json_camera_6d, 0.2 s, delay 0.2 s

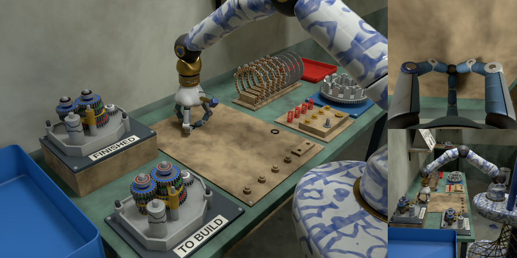R -8 -3 1037, 3 85 52, -95 18 -24, 19, tips 0 -18 132, 15 8 132, -15 8 132. Base. Camera 528, -3 -86 -51
{"arm": {"position": [-0.008, -0.003, 1.037], "rotation": [0.302, 0.487, -0.820, -0.953, 0.179, -0.244], "gripper": 0.019, "thumb": [0.000, -0.018, 0.132], "index": [0.015, 0.008, 0.132], "middle": [-0.015, 0.008, 0.132]}, "base": [0.000, 0.000, 0.000]}

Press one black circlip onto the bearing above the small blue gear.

{"arm": {"position": [-0.012, -0.022, 1.013], "rotation": [0.302, 0.488, -0.819, -0.953, 0.172, -0.248], "gripper": 0.004, "thumb": [0.000, -0.015, 0.130], "index": [0.009, 0.005, 0.128], "middle": [-0.010, 0.006, 0.129]}, "base": [0.000, 0.000, 0.000]}
